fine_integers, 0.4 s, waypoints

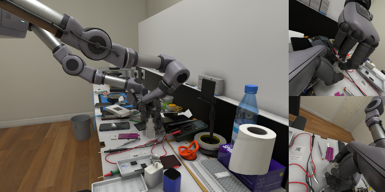R 534 -106 88, 0 0 -100, -84 54 1, 15, tips 15 29 124, 22 60 125, 5 58 125, -12 43 56, -28 40 51. L 535 -105 49, -36 -79 -50, -91 42 -1, 31, tips 17 -25 124, 23 -70 125, 5 -71 125, -12 -43 56, -28 -40 51. Base. Camera 319 -733 378, 28 92 -28, 96 -29 -1
53392,-10640,8799,15025,-27575,-84,1491,1545,2913,12380,2156,5964,12531,500,5843,12521,-1177,4283,5571,-2779,4036,5074,53544,-10510,4867,11607,-18328,6843,3098,1682,-2457,12408,2254,-7001,12540,500,-7109,12453,-1177,-4281,5572,-2777,-4028,5095,0,0,0

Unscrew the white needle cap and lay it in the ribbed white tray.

53497,-10499,8721,9748,-29833,-28,1714,1543,2802,12387,2157,6073,12536,500,5949,12521,-1167,4288,5562,-2744,3991,5093,53021,-10407,4184,11644,-18291,6712,1621,2005,-6957,10204,2054,-4350,11588,500,-4614,11405,-1162,-4244,5605,-2745,-3994,5118,1,1,0
